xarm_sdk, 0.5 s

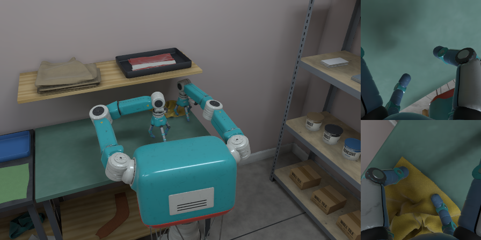R 684 -164 813, 11 2 -99, -14 99 0, 51, tips 0 -32 123, 96 0 109, 0 32 123, -95 0 110. L 383 41 888, 0 -1 -100, 14 -99 1, 51, tips 0 32 123, 96 0 108, 0 -32 123, -95 0 110. Base. Camera -930 257 1858, 81 -20 -55, -24 -97 0
right.set_servo_cartesian([683.8, -163.7, 812.7, 179.9, 6.2, -172.0])
right.set_gripper_position(341)
right.move_thumb(0.0, -31.9, 122.8)
right.move_index(96.1, 0.0, 108.7)
right.move_middle(0.0, 32.1, 122.8)
right.move_ring(-94.7, 0.0, 109.9)
left.set_servo_cartesian([383.2, 41.3, 887.5, 179.6, 0.0, 7.9])
left.set_gripper_position(344)
left.move_thumb(0.0, 32.3, 123.2)
left.move_index(96.1, 0.0, 108.1)
left.move_middle(0.0, -32.2, 123.3)
left.move_ring(-95.1, 0.0, 109.7)
base.move(0.0, 0.0, 0.0)

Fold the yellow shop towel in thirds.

right.set_servo_cartesian([684.3, -163.6, 808.6, 179.8, 6.1, -172.1])
right.set_gripper_position(62)
right.move_thumb(0.0, -13.7, 116.7)
right.move_index(89.8, 0.0, 114.0)
right.move_middle(0.0, 6.9, 113.4)
right.move_ring(-88.7, 0.0, 114.9)
left.set_servo_cartesian([384.0, 41.3, 887.1, 179.6, 0.1, 7.9])
left.set_gripper_position(346)
left.move_thumb(0.0, 32.4, 123.2)
left.move_index(96.2, 0.0, 108.0)
left.move_middle(0.0, -31.5, 123.2)
left.move_ring(-96.7, 0.0, 108.8)
